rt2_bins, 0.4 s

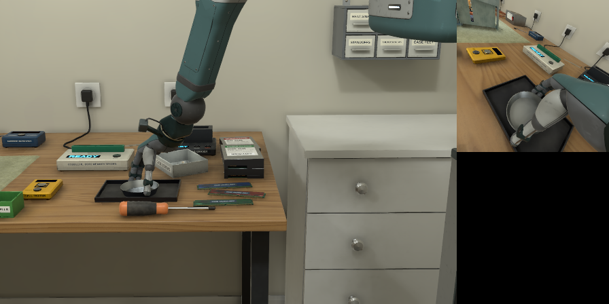R 579 -377 23, 29 19 -94, 43 -90 -5, 90, tips 15 -9 124, 20 97 125, 4 94 125. Camera 378 842 444, -1 -96 -27, -100 1 0

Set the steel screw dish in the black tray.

0 128 128 132 128 128 128 0 128 127 128 128 132 127 128 133 128
